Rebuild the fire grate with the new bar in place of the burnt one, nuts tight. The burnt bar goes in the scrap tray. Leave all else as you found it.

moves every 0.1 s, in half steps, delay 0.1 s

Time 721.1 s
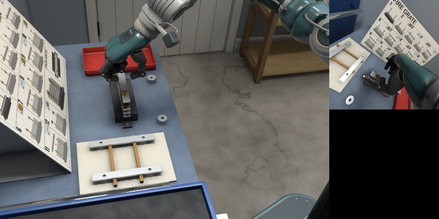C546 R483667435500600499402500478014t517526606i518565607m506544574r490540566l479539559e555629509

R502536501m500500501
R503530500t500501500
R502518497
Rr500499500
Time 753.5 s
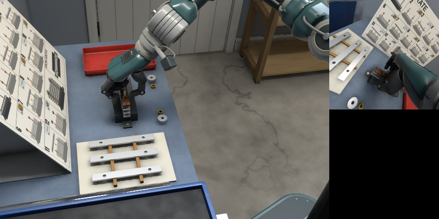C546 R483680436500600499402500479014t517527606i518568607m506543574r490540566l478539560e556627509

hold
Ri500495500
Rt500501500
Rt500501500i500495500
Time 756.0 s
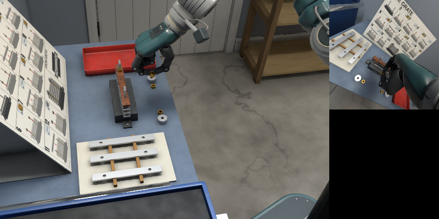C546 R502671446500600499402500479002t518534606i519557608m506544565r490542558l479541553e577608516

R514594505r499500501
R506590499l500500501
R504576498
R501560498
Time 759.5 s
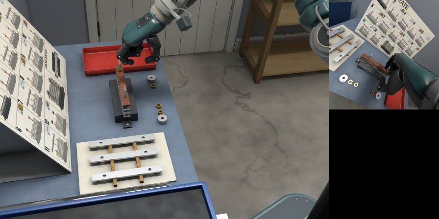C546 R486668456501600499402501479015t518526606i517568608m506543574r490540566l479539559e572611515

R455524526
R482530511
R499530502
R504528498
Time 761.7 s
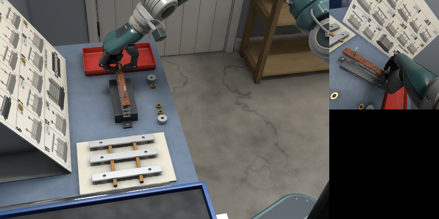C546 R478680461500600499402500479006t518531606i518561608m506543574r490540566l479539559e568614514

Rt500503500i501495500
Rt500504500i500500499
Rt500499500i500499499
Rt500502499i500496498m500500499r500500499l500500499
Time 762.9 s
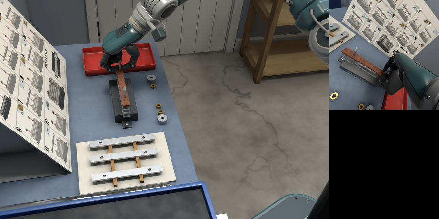C546 R477680461500600499402499479001t518534606i519558608m506544568r490540560l479540554e568614514

Rm500500497r500501497l500500498
R504486498
R504464498
R504442498m500501498r500501499l500501499
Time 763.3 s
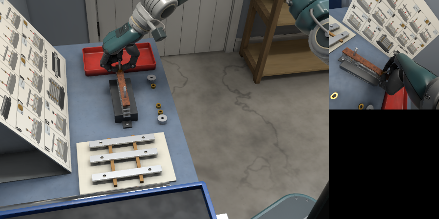C546 R477679461500600499402500479001t518534606i519558608m506544564r490541557l479540552e568614514

R504430498
R515440496
R538458496r500501499l500501499
R564478495
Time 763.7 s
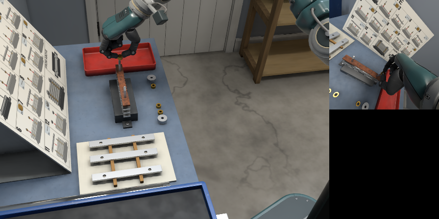C546 R479667461500600499402499479002t518534606i519557608m506545563r490541557l478541551e572611515

R586494492
R589518492
R576546492
R552574494
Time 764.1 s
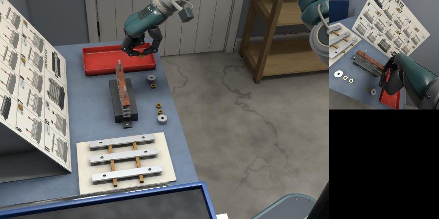C546 R496668460499600499402499479002t518534606i519557608m506545563r490542556l478542551e585603516

R530592497
R514596498
R507590498501500498500
R504574498
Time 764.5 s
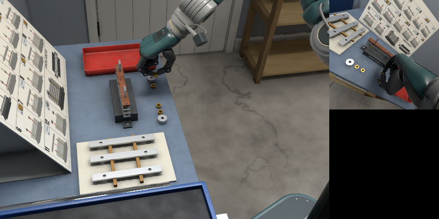C546 R502686459500600498402500479002t518534606i519557608m506545563r490542556l478542551e581606517

R501556498
R501538498
R501522498
R503512500
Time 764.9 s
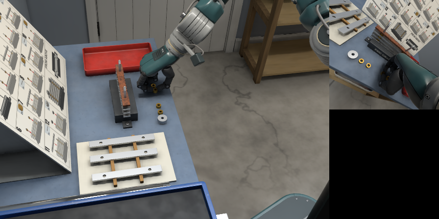C546 R502697459501600499402500479002t518534606i519557608m506545563r490542556l478542551e578610517

hold
R503502500t500503498i500496498
Rt500500501i500499500
R501502498t500499500i500501500
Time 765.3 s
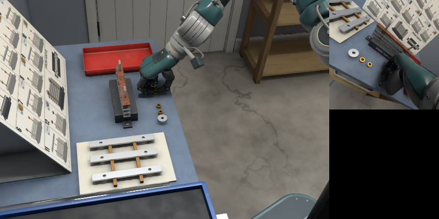C546 R502698459500600499402500479002t518534606i518557608m506545563r490542556l478542551e577611517

Rt500498500i500502500
Rt500497500i500503500
Rt500496501i500503500
Rt499492500i499509499m500499504r500500503l500499503
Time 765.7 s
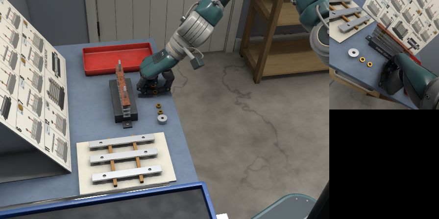C546 R502698459500600499402500479005t518532606i518560608m506545563r490542556l478542551e577611517

Rt499495500m500498507r500499504
Ri499506500m500498508r500498508l501498506
Rm500500506l500499503
Rm500501505
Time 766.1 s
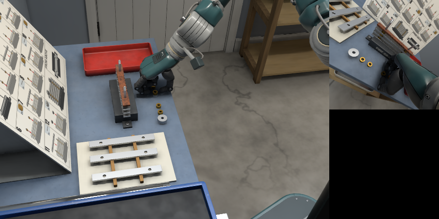C546 R502698459500600499402500479014t517526606i517568608m506542570r490540562l478540555e577611517

Rr500500502l500500502
Rr500500502
hold
Rl501499502
Rl500500501
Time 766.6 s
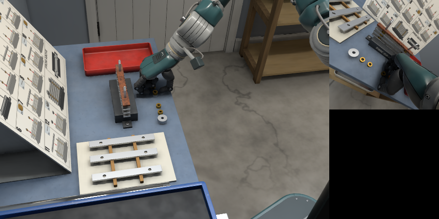C546 R502698459500600499402500479015t517526606i517568608m506543574r490540566l478540559e577611517

Rl500500501
R501500498l500500501
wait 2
R501480498
R501458498e516490502
R501436498
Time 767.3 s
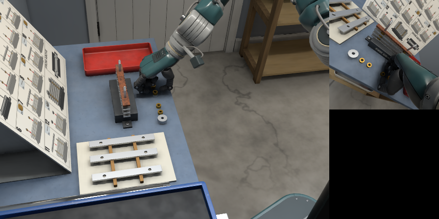C546 R501695459500600499402500479015t517526606i517568608m506543574r490540566l478539560e579610517

R501424498
R497410498
R490400493
R476402485
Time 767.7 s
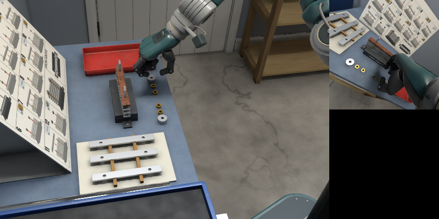C546 R501677459500600499402500479015t517526606i517568608m506543574r490540566l478539560e584604516

R463416479
R457446477
R460476480
R477492487502500501500
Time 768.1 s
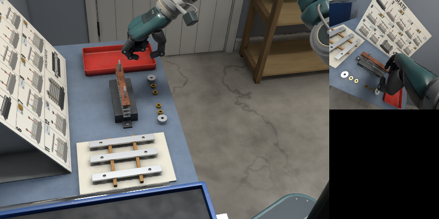C546 R492665455501600499402500479015t517526606i517568608m506543574r490540566l478539560e578606515

hold
hold
hold
R501500498
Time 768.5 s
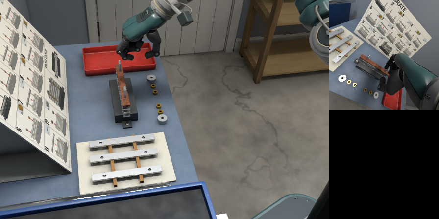C546 R491664454500600500402500479015t517526606i517568608m506543574r490540566l478539560e577607515

Rt500498504i500503505m500500504
Rt501488514i500515515m499505523
Rt500474517i501529516m498523542
Rt500468513i504532510m499555545
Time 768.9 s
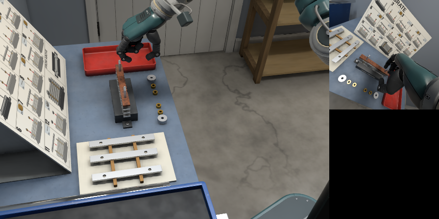C546 R491664454500600500402500479036t518515619i517584623m505547597r490540566l478539560e576607515

Rt499473504i505519503m500556529
Rt498485499i506509499m502538509
Rm502517500
hold
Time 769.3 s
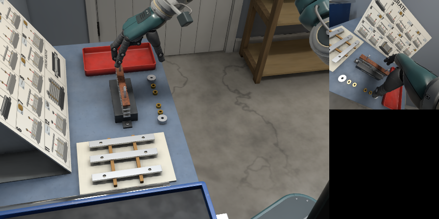C546 R491664454500600500402500479096t516488623i523605625m506602625r490540566l478539560e576607515

hold
Rt499500500
R501498498m500501500
R498496496
R493494492
R484496488
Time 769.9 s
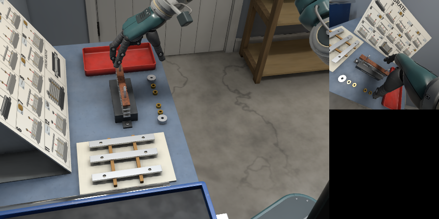C546 R491664454500600500402500479096t515488623i524605624m506606625r490540566l478539560e575607515

R478498483t500504501i500496501m500496500
R473500479t500509501i500491501m500491500
R473500479t500511501i500488501m500488500
R473502482t500513501i500489500m500488500
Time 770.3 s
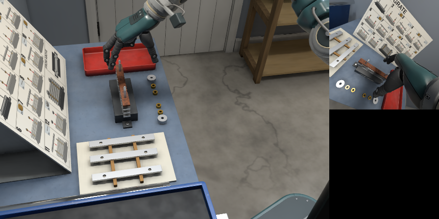C546 R485664451500600500402500479090t515494624i524598626m506600625r490540566l478539560e568612514

R478506483497500500500t500512500i500490500m500488500
R484510488t500512500i500490500m500488500
R490512493t500511500i500489500m500488500
R498516496t500512500i500489500m500488500
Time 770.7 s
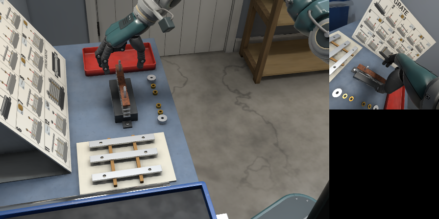C546 R481665448500600499402500479062t515508624i524585626m506585625r490540566l478539560e564616512

R502516497t500510500i500489500m500488500
R504516498t500509500i500488500m500488500
R503516500t500509500i500494500m500495500
R503516500t500503500i500495500m500496500
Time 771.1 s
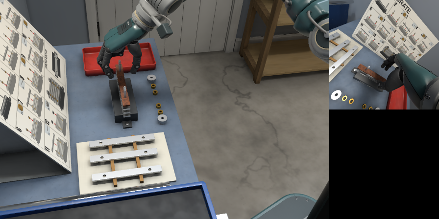C546 R481669447500600499402500479035t515520625i524571626m506571626r490540566l478539560e563617512

R503516500t500504500
R503516500t500502499i500497499m500497499
R503514500t500501500i500499500m500499500
R503510500t500501500
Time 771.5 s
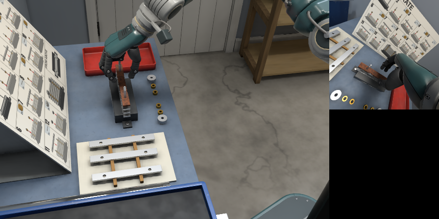C546 R481673448500600499402500479027t515525624i524567625m506568625r490540566l478539560e563617512

R503508500
hold
hold
hold
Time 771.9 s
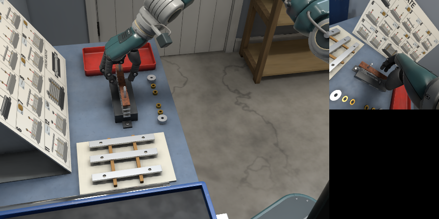C546 R481674448500600499402500479027t515525624i524568626m506568625r490540566l478539560e563617512

R501508498502500501500
R501518498
R504522498
R503516500
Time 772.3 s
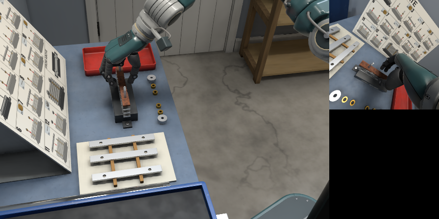C546 R481678448500600499402500479027t515526624i524568626m506568625r490540566l478539560e563617512

R503508500
hold
hold
Rt500503500i500496500m500497500
Rt500505500i500493500m500495500
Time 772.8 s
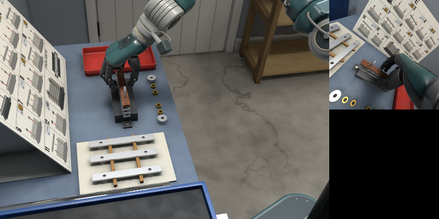C546 R481679448500600499402500479027t515526624i524568626m506568626r490540566l478539560e562617512

Rt500505500m500494500
Rt500505500i500493500m500494500
Rt500504500m500494500
Rt499500500i500498500m500494500
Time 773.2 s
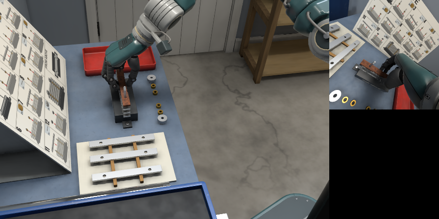C546 R480679448500600499402499479016t515530625i524561626m506562626r490540566l478539560e562617512

Rt500505498i499495498m500498498
Rt501512496i498493497m499496497r500500498l501500498
Rt502518494i498490496m499493495r500500497
Rl501500497
Rr500500497l501500497
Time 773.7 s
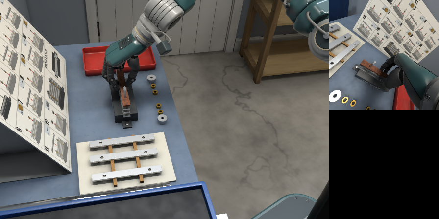C546 R480679448500600499402500479013t515532624i524560626m506560625r490540563l479539557e562617512

Ri498490497r500500497
Rm500493497l500500498
Rr500500497l500500498
hold
Rt501516495r500500497l500501498
hold
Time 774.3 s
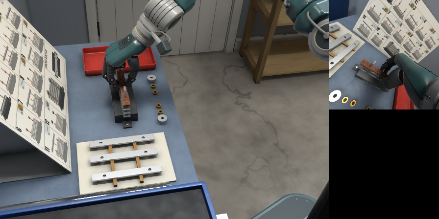C546 R480679448500600499402499479013t515532624i523560626m506560625r491540559l479540553e562617512

hold
Rr499501499l500501498
hold
hold
Rr500501499l500501499
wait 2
R506480499r500502499
R504462498
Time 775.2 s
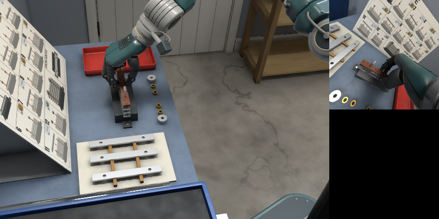C546 R481679448500600499402500479013t515532624i523560626m506560625r490541556l478542551e563617512

R504450498
R503446500
R503444500
R502446504500502500500
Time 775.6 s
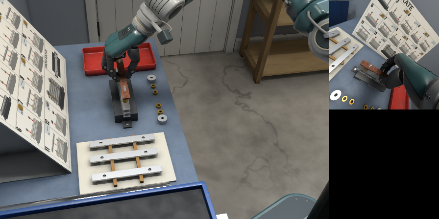C546 R481669448500600499402499479013t515532624i523560626m506560625r490543556l478542551e564616512

R498458526500518500500
R494472551500536500500
R492486567500552500500
R494494571500564500500
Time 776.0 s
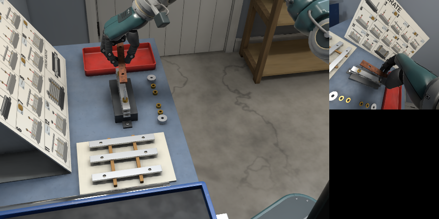C546 R479661455500600499400500496013t515532624i523560626m506560625r490543556l478542551e566613513

R494498568500570500500
R492498564500570500500
R493500562501570498500
R493502562501572498500
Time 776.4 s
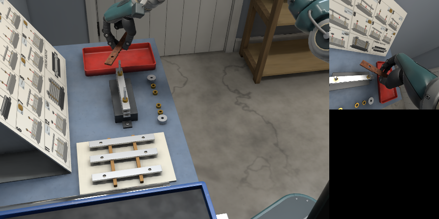C546 R477661469500600499410500544013t515532624i523560626m506560625r490543556l478542551e564613512

R493512565501572498500
R494526568501568498500
R493554565503558500500
R494580558502548501500
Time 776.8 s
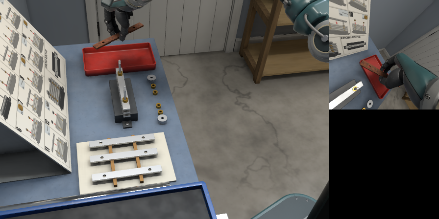C546 R475665483500600498442501582013t515532624i523560626m506560625r490543556l478542551e559618510

R497600540500530500500
R500602523502514501500
R504586508503504500500
R504560501
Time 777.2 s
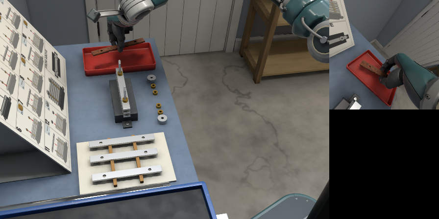C546 R474686491500600499459501591013t515532624i523560626m506560625r490543556l478542551e556623509

R503534500500500500500
R503516500
R503504500
R503502500t501512496i499492497m500495498
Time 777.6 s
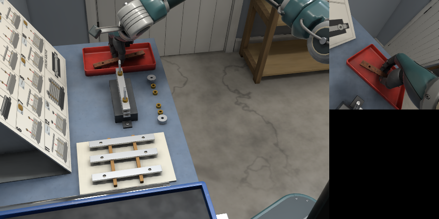C546 R474693491500600499459501591013t515532624i523560626m506560625r490543556l478542551e555625509

Rt500504499i500497499m500498499
Rt500499500i500501500m500501500
Rt500499500i500502500
Rt500499500i500503500m500502500
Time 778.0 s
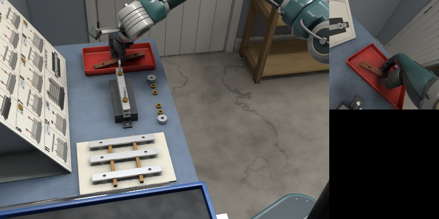C546 R474693491500600499459501591016t514530624i524560626m507561625r490543556l478542551e555625509

Rt500498500i500503500m500503500
Rt500495500i500508500m500506500r500499502l500499501
Rt501496500i500506500r500498506l501498505
Rr500499505l500498504
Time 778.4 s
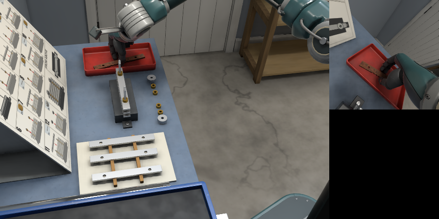C546 R474693491500600499459501591023t514527624i524566626m507566625r490542557l478542551e555625509

Rr500499503l501498506
Rr500498503l500499504
Ri500499499r500498504l501499504
Rl500500502
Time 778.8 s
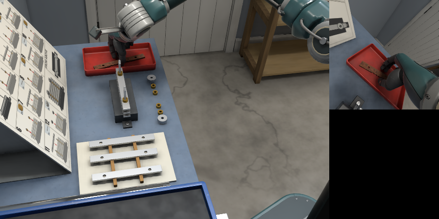C546 R474693491500600499459501591027t515526624i524568626m507568625r490540562l479539558e555625509

hold
Rr500501501l500500501
R503494500r500501501
R503472500
R502444497
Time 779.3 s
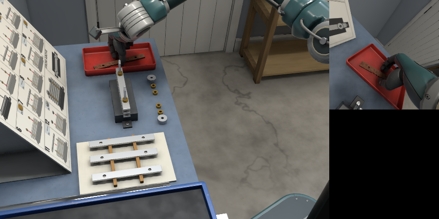C546 R474693491500600499459501591027t515526624i524567625m507568625r490540565l479539560e556624509

R503416492500498500500
R504400481500492500500
R506398462500482500500
R509412442500470500500
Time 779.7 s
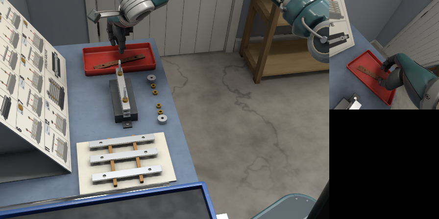C546 R474675488500600499455501589027t515526624i524567625m507568625r490540566l479539560e557621510

R511440423498454499500
R513466410498440499500
R512484408499432502500
R512494411499430502500
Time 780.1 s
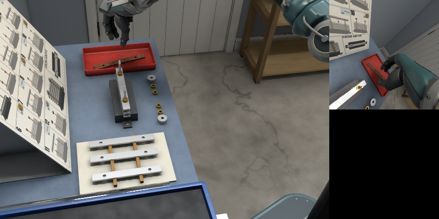C546 R476664472501600499427501568027t515526624i524567625m507568625r490540566l479539560e558620510

R512498418497430500500
R509500422497430500500
R508498426499430502500
R511500426499430502500
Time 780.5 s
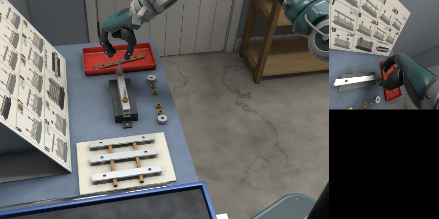C546 R478663455500600499403501524027t515526624i524567625m507568625r490540566l479539560e560619511

R510500427497430500500
R510500430497428500500
R509500429497428500500
R509500429499430502500
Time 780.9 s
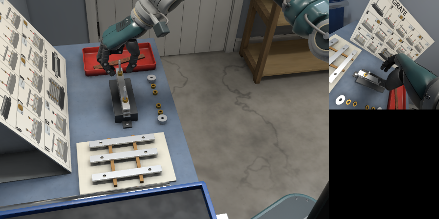C546 R480663440500600499404500473027t515526624i524567625m507568625r490540566l479539560e557623510

R509500429499430502500
R512500428500430500500
R511500426500430500500
R511500426499430502500
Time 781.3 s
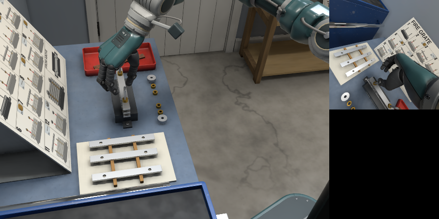C546 R482663426500600499429500430027t515526624i524567625m507568625r490540566l479539560e547640503

R512500421499430502500
R513500420500430500500
R514502412500430500500
R514506408499430502500
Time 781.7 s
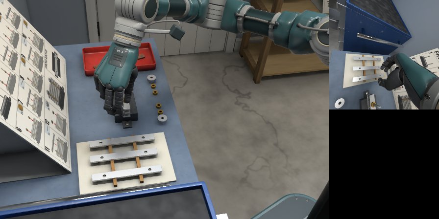C546 R484664409500600499472499404027t515526624i524567625m507568625r490540566l479539560e534654485

R514526408499436502500
R515548414500446500500
R511576436502464501500
R507590460500480503500
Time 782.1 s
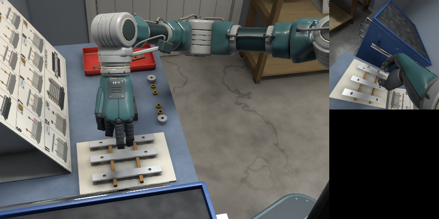C546 R487671391500600499515499401027t515526624i524567625m507568625r490540566l479539560e528661468

R508582483499492502500
R505558494
R503530500
R503510500
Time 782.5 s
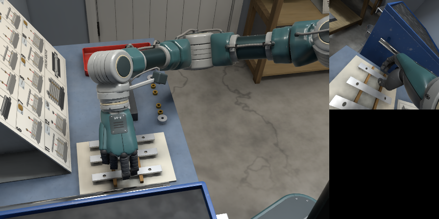C546 R487686387499600499521499402027t515526624i524567625m507568625r490540566l479539560e530666468

hold
hold
R503510500
R503520500
